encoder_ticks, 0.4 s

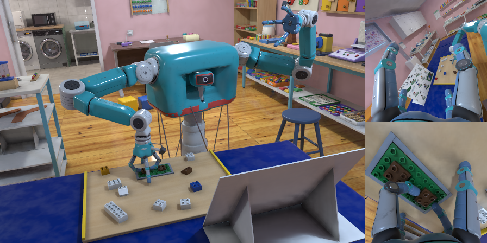R joints 16 88 -36 131 -109 75 -26, 298 -409 24, 1 -3 -100, -26 -97 3, 36, tips 0 -24 110, 82 0 120, 0 25 111, -77 0 121. L joints 53 54 10 117 -62 67 -87, 390 187 518, 19 -98 -7, -96 -20 21, 126, tips 0 73 123, 73 0 123, 0 -73 123, -73 0 123. Torso joints 355. Base. Camera 1319 -800 658, -81 45 -37, 51 86 -6
2235,3046,1641,3534,807,2896,1756,36,0,-24,110,82,0,120,0,25,111,-77,0,121,2649,2662,2165,3374,1337,2808,1059,126,0,73,123,73,0,123,0,-73,123,-73,0,123,355,0,0,2048

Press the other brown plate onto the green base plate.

2238,3067,1658,3534,852,2890,1740,25,0,-19,111,97,0,108,0,16,111,-97,0,108,2648,2662,2165,3374,1337,2808,1059,126,0,73,123,73,0,123,0,-73,123,-73,0,123,355,0,0,2048
